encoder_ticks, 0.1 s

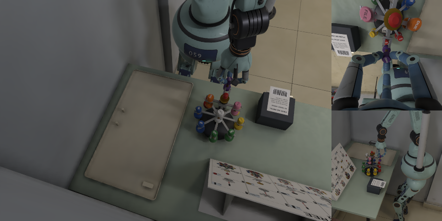R joints -28 7 137 -5 32 144, 278 147 994, 0 -1 -100, -38 -93 1, 17, tips 0 -17 146, 14 8 146, -14 8 146. Torso joints 313. Base. Camera 770 129 1677, -41 -20 -89, -32 95 -7
1731,2132,3605,1989,2413,3690,17,0,-17,146,14,8,146,-14,8,146,313,0,0,2048

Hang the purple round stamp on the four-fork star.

1732,2148,3599,1998,2401,3683,3,0,-10,143,6,2,142,-7,4,142,313,0,0,2048
